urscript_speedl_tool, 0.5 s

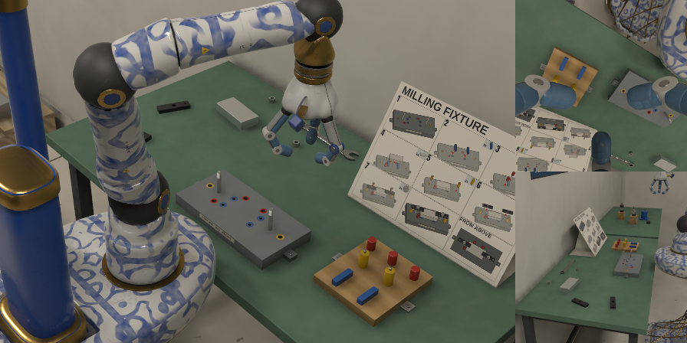R 110 772 1094, 0 100 0, -67 0 74, 46, tips 0 -31 132, 27 16 132, -27 16 132. Base. Camera 1196, 2 60 80, 100 -4 0

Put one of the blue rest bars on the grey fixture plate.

speedl(in_tool([-0.024, 0.007, 0.005, 0.06, -0.02, 0.30]), a=5)
rq_move(170)
set_thumb([0.000, 0.000, 0.000])
set_index([0.000, 0.000, 0.000])
set_middle([0.000, 0.000, 0.000])
set_base([0.000, 0.001, 0.000])
